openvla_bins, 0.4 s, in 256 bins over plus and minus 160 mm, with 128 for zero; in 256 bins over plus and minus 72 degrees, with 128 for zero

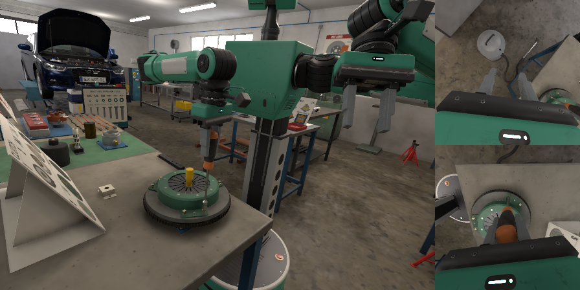R -21 12 561, -9 94 33, -58 22 -78, 29. L 255 -38 370, -20 97 -16, -96 -16 22, 45. Base. Camera 445, 9 -94 -33

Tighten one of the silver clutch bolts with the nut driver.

126 128 127 136 53 102 1 128 128 128 128 128 128 105 128 128 128
